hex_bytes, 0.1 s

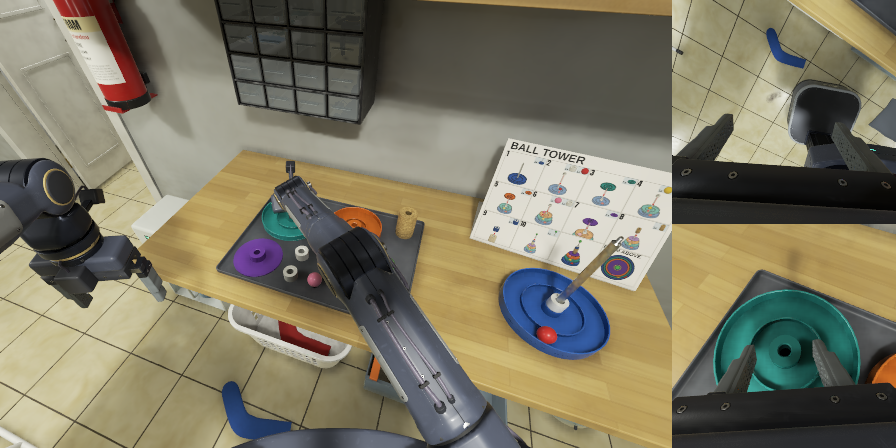R -132 621 697, -14 75 65, 98 0 22, 62. L -354 441 272, 0 100 0, 100 0 10, 110. Base. Head 0 45. Camera 691, 0 71 71, 100 0 0

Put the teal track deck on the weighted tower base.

7CB80489F8008008006F3800800800800800800000800800800800800
